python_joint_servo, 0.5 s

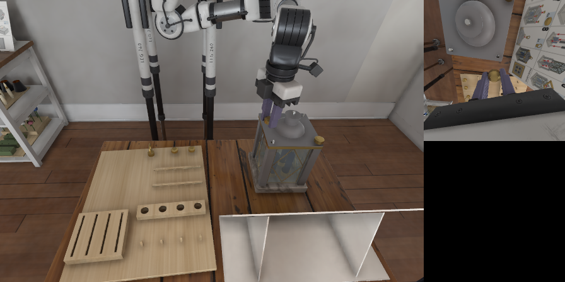R joints -77 103 86 93 76 93 -126, 708 262 285, 1 0 -100, 94 33 1, 25. Torso joints 673. Base. Camera 1183 65 646, -74 8 -67, 8 100 3
arm.servo_j([-1.344, 1.804, 1.498, 1.621, 1.334, 1.624, -2.196])
arm.gripper.move(0.025)
torso.move(0.673)
base.move(0.000, 0.000, 0.000)

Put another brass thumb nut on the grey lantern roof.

arm.servo_j([-1.330, 1.799, 1.544, 1.553, 1.348, 1.597, -2.366])
arm.gripper.move(0.000)
